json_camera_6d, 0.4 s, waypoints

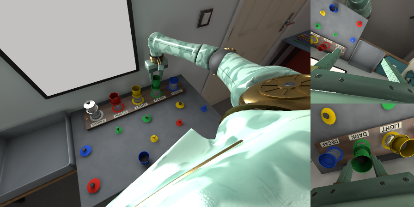R 5 -140 731, -1 61 79, -90 34 -28, 47. L -342 28 182, 0 62 79, -75 52 -41, 110. Base. Head -41 52. Camera 631, 0 -61 -79
{"right": {"position": [0.005, -0.140, 0.731], "rotation": [0.444, 0.712, -0.543, -0.896, 0.344, -0.281], "gripper": 0.047}, "left": {"position": [-0.342, 0.028, 0.182], "rotation": [0.662, 0.589, -0.463, -0.750, 0.522, -0.407], "gripper": 0.110}, "base": [0.000, 0.000, 0.000], "head": [-0.721, 0.910]}

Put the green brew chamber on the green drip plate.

{"right": {"position": [0.005, -0.135, 0.738], "rotation": [0.444, 0.712, -0.543, -0.896, 0.345, -0.281], "gripper": 0.039}, "left": {"position": [-0.342, 0.028, 0.182], "rotation": [0.662, 0.590, -0.463, -0.750, 0.522, -0.407], "gripper": 0.110}, "base": [0.000, 0.000, 0.000], "head": [-0.719, 0.910]}
